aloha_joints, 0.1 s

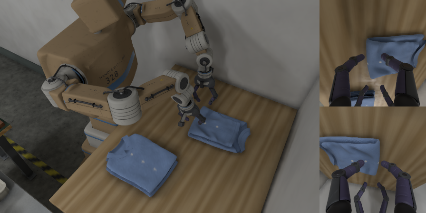R joints 106 10 -101 83 -63 10 -9, 472 -39 890, 16 30 -94, -99 10 -13, 40, tips 0 -29 146, 0 28 146. L joints 117 1 -119 75 -63 24 -19, 483 95 889, 12 -5 -99, 99 -9 13, 40, tips 0 28 146, 0 -28 146. Torso joints 417. Base. Camera 622 -723 1744, -28 61 -74, 92 39 -2
[2.034, 0.022, -2.079, 1.311, -1.100, 0.417, -0.334, 0.32, 0.000, 0.028, 0.146, 0.000, -0.028, 0.146, 1.857, 0.176, -1.764, 1.440, -1.106, 0.179, -0.158, 0.32, 0.000, -0.029, 0.146, 0.000, 0.028, 0.146, 0.417, 0.000, 0.000, 0.000]

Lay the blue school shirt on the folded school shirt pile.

[2.031, 0.019, -2.078, 1.317, -1.111, 0.431, -0.331, 0.32, 0.000, 0.029, 0.146, 0.000, -0.028, 0.146, 1.849, 0.176, -1.760, 1.444, -1.116, 0.196, -0.149, 0.32, 0.000, -0.029, 0.146, 0.000, 0.028, 0.146, 0.417, 0.000, 0.000, 0.001]
